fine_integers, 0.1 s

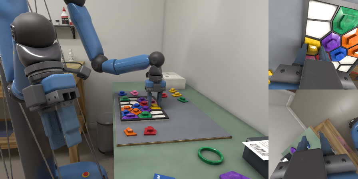R 358 -449 177, 34 -27 -90, -88 26 -41, 39. L 519 91 41, 0 0 -100, -96 -27 0, 39. Base. Camera 532 -714 377, -14 94 -31, 99 15 1
35776,-44919,17675,-17238,23995,-6521,3907,51943,9104,4146,24999,-19022,-18,3881,0,0,0

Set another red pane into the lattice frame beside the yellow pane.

35784,-44901,17687,-17238,23994,-6523,3907,51957,9199,5516,24998,-19023,-21,4981,-9,1,-6
